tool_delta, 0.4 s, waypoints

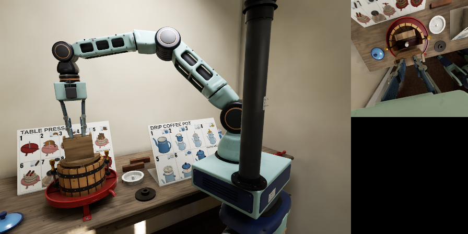R -371 175 657, 1 100 1, 88 -1 47, 27. Base. Camera 481, 0 19 98, 100 1 0

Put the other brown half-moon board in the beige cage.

R509501504501499501473 B500500500
